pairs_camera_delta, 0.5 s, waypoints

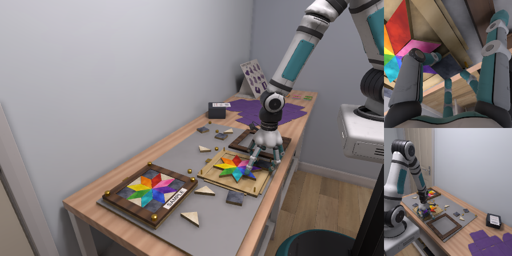R 284 137 870, 3 92 40, 84 19 -50, 56, tips 0 -35 146, 105 -34 136, 22 29 147, -21 29 146, -106 -34 135. Base. Camera 520, -3 -92 -40

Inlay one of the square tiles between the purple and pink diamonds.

position x=-2 y=-4 z=-1 rotation rx=+3.6 ry=-2.3 rz=+5.1 grip=+4 thumb thumb_x=+0 thumb_y=-2 thumb_z=+0 index index_x=+0 index_y=+0 index_z=+0 middle middle_x=+1 middle_y=+1 middle_z=+0 ring ring_x=-1 ring_y=+1 ring_z=+0 little little_x=+0 little_y=+0 little_z=+0
